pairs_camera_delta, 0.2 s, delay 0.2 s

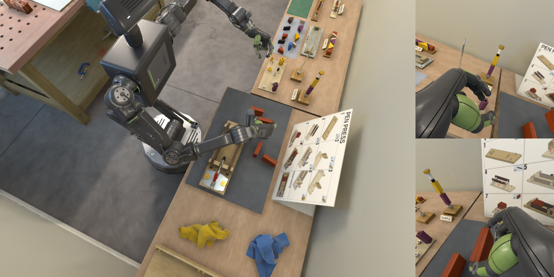R 279 -86 1031, 23 -45 86, 96 26 -12, 45, tips 15 5 124, 15 85 125, 6 45 63, -10 41 57, -22 41 51. L 281 -417 1071, 12 97 21, -99 13 -4, 27, tips 15 -26 124, 24 -68 125, 7 -68 125, -10 -40 66, -21 -39 59. Base. Camera 1030, -2 -40 -92

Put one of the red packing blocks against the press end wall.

R: position x=-78 y=+10 z=-37 rotation rx=+0.2 ry=+1.6 rz=+3.2 grip=-15 thumb thumb_x=+1 thumb_y=+17 thumb_z=+0 index index_x=+1 index_y=-16 index_z=-1 middle middle_x=+0 middle_y=+0 middle_z=-1 ring ring_x=+0 ring_y=+0 ring_z=+0 little little_x=+0 little_y=+1 little_z=-1 | L: position x=-1 y=+0 z=+0 rotation rx=+0.1 ry=+0.1 rz=-0.1 grip=+1 thumb thumb_x=+1 thumb_y=+0 thumb_z=+0 ring ring_x=+0 ring_y=+0 ring_z=-1 little little_x=+0 little_y=+0 little_z=+0
